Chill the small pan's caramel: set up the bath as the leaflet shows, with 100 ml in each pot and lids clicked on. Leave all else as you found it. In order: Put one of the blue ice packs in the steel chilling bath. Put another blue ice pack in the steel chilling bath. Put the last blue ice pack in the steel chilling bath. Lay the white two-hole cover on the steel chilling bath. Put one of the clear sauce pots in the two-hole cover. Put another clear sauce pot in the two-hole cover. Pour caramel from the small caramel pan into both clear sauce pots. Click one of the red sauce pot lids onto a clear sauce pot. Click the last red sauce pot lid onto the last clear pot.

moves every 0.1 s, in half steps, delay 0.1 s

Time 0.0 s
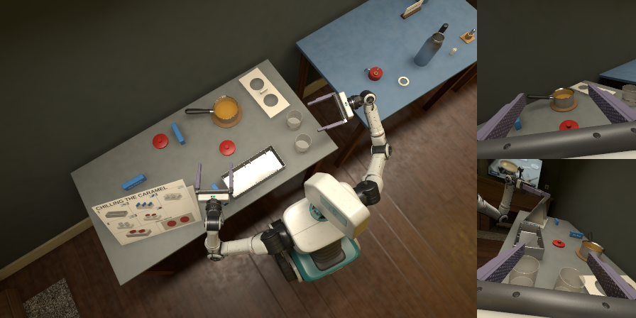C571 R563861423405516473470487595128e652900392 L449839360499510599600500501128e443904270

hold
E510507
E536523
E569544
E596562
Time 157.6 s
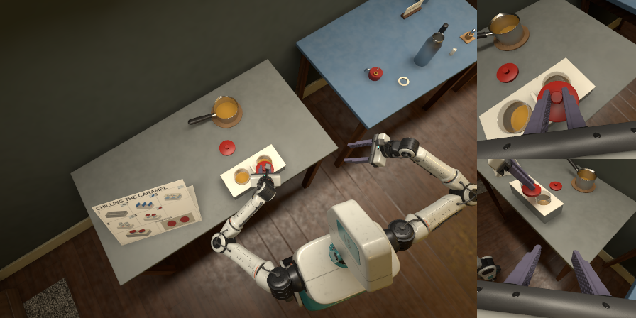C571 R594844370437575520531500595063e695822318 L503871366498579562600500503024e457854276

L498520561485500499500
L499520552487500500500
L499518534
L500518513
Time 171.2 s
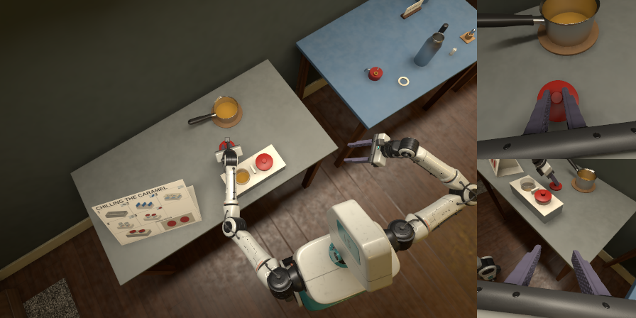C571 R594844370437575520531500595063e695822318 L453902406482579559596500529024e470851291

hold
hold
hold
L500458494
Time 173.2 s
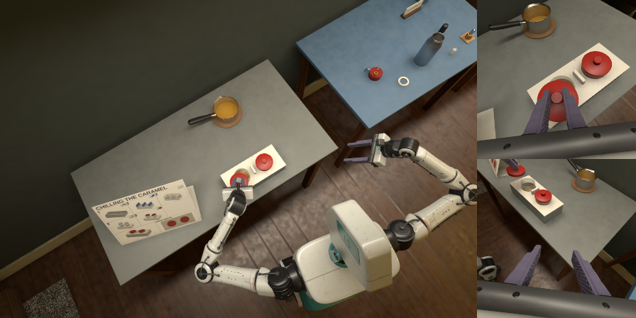C571 R594844370436575520531500595063e695822318 L473866346496578562600501505024e443845247

hold
hold
hold
hold
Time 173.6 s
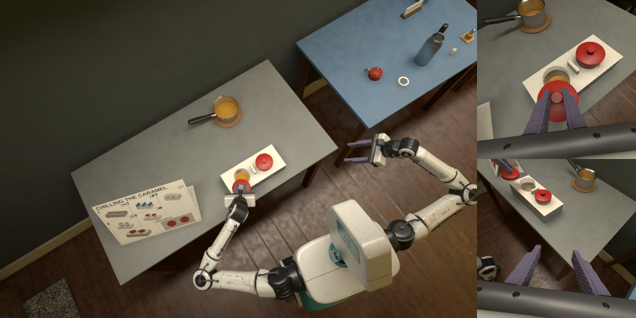C571 R594844370437575520531500595063e695822318 L475868341497579561600501503024e441844240

hold
L499510527494500500500
L498520554488500498500
L498524567484500499500
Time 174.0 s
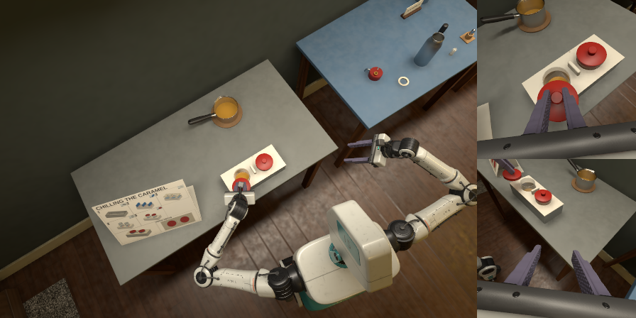C571 R594844370437575520531500595063e695822318 L475870345498581559600500503024e442845244

L499522565485500501500
L499522559487500500500
L499522552487500500500
L499520534
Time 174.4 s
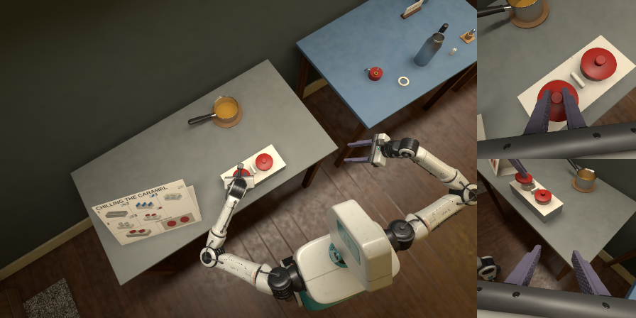C571 R594844370437575520531500595063e695822318 L475875359499587549600500503024e447848262

L500518513
L499512496
L499504489
L499502491504500499500
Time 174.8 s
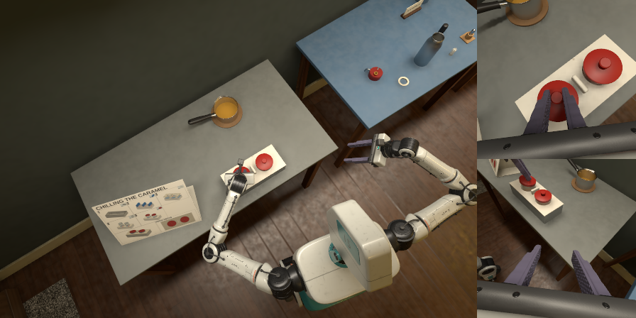C571 R594844370437575520531500595063e695822318 L475878361498588547600500503024e449848266

L499504496511500499500
L499506496513500500500
L499506497515500501500
L501508498515500499500
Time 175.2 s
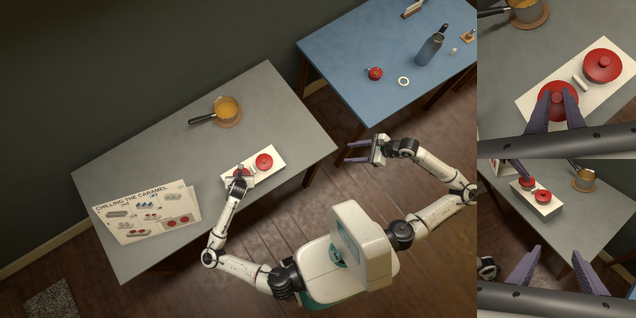C571 R594844370437575520531500595063e695822318 L474879360498584554600500503024e448850261

L500508500515500499500
L500506500510500501500
hold
hold
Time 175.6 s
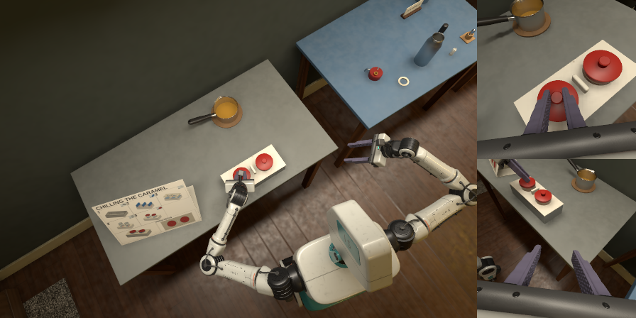C571 R594844370437575520531500595063e695822318 L474880360498579562600501503024e447852254

hold
L500512500
L500522500
L500530500
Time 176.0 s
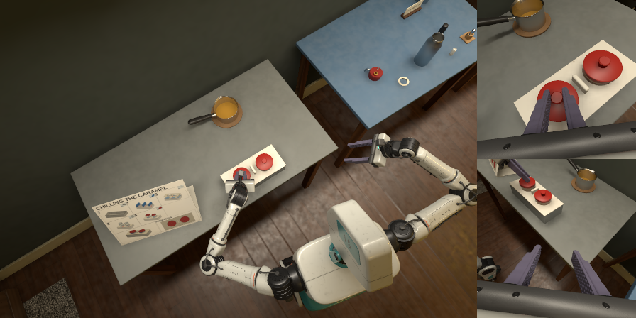C571 R595844370437575520531500595063e695822318 L474880360498578562600501503024e446852254

L500538500
L500542500
hold
L498532499
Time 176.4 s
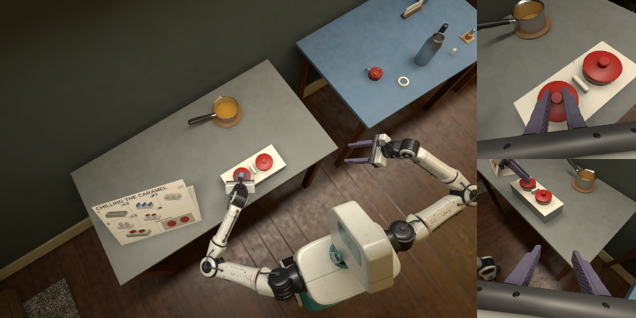C571 R595843370436574521531500595063e695822318 L475880360497577564600501503024e446852252

L498522499e506510506
L500512500
L500502500
L500494500
